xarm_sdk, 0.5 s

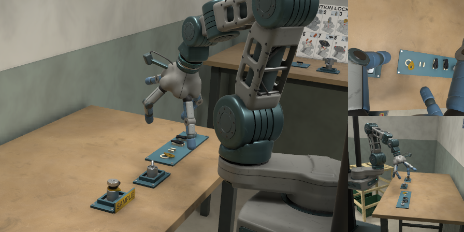R 491 -20 138, 41 -11 -91, -36 -93 -5, 85, tips 0 -50 158, 124 0 138, 0 54 158, -124 0 138. Camera -353 1112 594, 56 -77 -31, -80 -60 6
arm.set_servo_cartesian([491.1, -20.0, 138.4, -177.1, -24.8, -22.5])
arm.set_gripper_position(448)
arm.move_thumb(0.0, -49.7, 157.6)
arm.move_index(124.3, 0.0, 137.9)
arm.move_middle(0.0, 53.9, 157.7)
arm.move_ring(-124.1, 0.0, 137.8)

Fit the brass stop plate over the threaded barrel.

arm.set_servo_cartesian([508.2, -72.7, 88.9, -179.9, -0.5, -21.4])
arm.set_gripper_position(261)
arm.move_thumb(0.0, -33.5, 157.6)
arm.move_index(124.2, 0.0, 138.0)
arm.move_middle(0.0, 32.5, 157.8)
arm.move_ring(-123.7, 0.0, 137.7)
